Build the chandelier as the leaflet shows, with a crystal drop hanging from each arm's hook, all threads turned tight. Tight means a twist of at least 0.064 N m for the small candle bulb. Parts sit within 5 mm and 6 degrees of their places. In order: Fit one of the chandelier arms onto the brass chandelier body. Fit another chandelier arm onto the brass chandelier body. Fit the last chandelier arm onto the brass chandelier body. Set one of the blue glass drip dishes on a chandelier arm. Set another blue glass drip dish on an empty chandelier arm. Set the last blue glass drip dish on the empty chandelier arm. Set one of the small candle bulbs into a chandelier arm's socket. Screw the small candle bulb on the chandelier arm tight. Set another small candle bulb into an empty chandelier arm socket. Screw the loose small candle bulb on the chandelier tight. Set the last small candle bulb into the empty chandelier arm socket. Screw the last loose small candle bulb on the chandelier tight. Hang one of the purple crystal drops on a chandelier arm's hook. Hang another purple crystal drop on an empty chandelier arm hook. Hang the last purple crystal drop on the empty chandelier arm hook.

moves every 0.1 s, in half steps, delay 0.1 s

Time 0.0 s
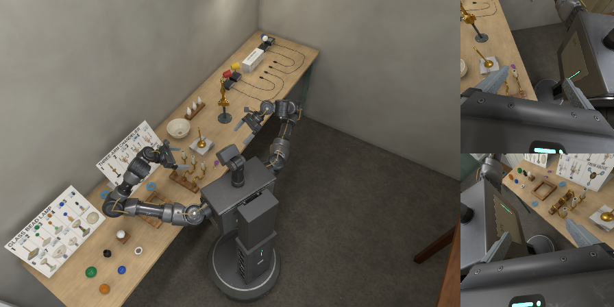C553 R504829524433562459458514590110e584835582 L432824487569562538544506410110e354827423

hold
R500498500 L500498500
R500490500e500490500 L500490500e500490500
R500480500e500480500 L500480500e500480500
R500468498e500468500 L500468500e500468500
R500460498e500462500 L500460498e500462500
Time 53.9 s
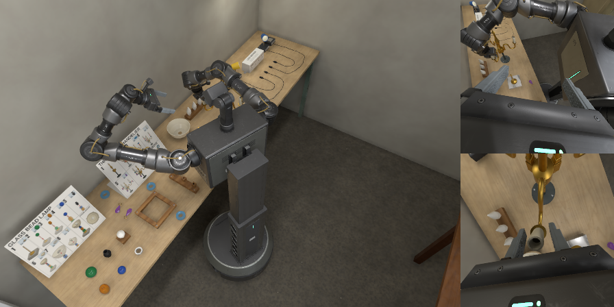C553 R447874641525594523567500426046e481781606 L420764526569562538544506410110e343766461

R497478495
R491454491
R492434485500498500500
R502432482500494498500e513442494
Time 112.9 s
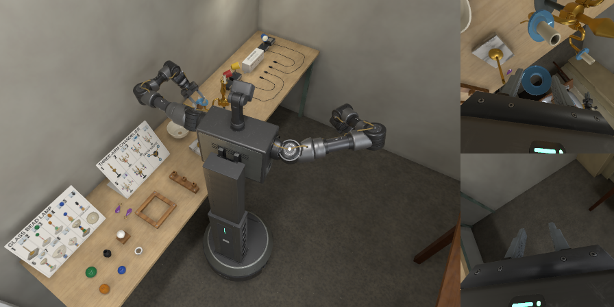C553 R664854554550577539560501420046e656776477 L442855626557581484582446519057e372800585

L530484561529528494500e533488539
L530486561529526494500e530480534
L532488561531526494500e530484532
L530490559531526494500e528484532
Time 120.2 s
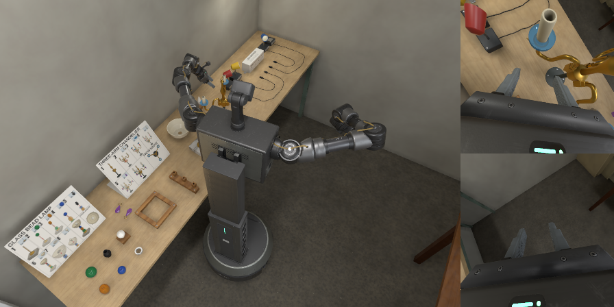C553 R664854554550577539560501420046e656776477 L456876685554583509523496403067e419800616

L393550443493492539500
L391548439491494539495
L394548437489494539500
L395544439489494539500e464506481
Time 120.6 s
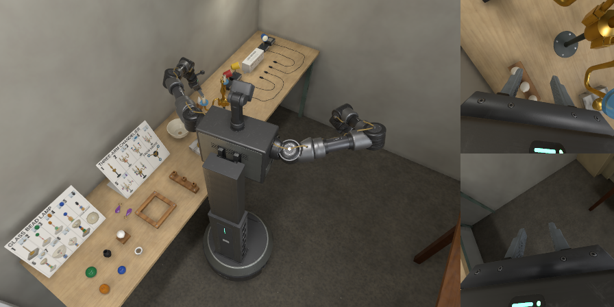C553 R664854554550577539560501420046e656776477 L434887674530595507529498404057e406799612

L395540443491492539500
L402542452491494533500
L415550460492494527500
L449552475496496518497
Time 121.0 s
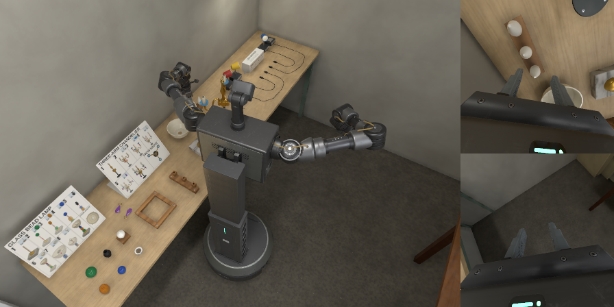C553 R664854554550577539560501420046e656776477 L414896663505600501534499406057e399800608

L481546489
L500530500
hold
L502502500
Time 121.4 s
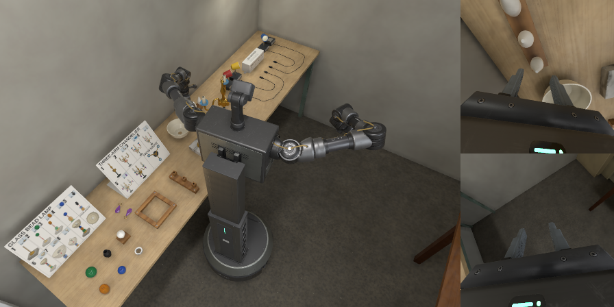C553 R664854554550577539560501420046e656776477 L410904661500600500535500406054e401805608

hold
hold
hold
L500520500
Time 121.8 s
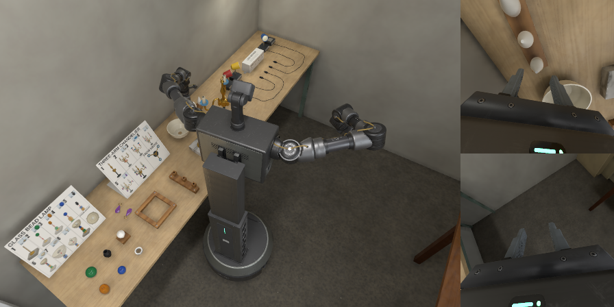C553 R664854554550577539560501420046e656776477 L410904661500600500535500406054e401805608

L500538500
L500554500
L500560502
L500564502
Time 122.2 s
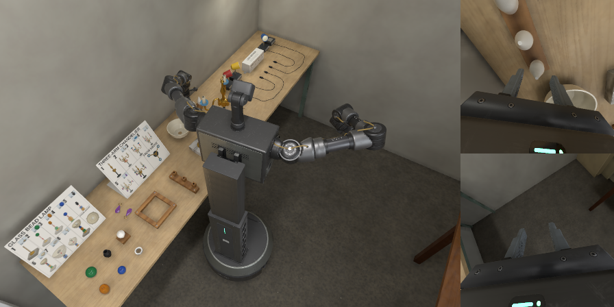C553 R664854554550577539560501420046e656776477 L410912661500600500535500406054e403809609

L498562500500502500500
L500554500
L500542500
L500524500
